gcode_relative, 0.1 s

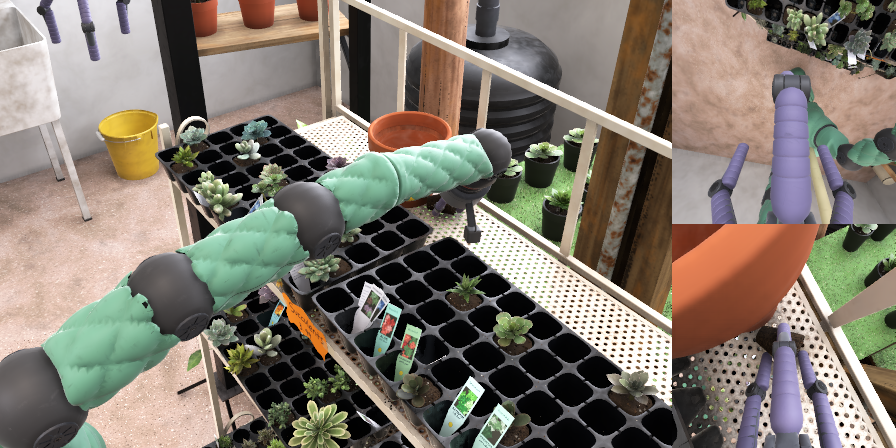R 690 -611 464, 57 23 -79, 69 -66 31, 39. L 489 -83 824, 0 0 -100, 0 -100 0, 102. Camera -423 -633 1227, 79 17 -59, 19 -98 -2

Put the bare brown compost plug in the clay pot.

T1 G91 G1 X-0.5 Y-0.6 Z1.5 A0.0 B0.0 C0.0 S33.9
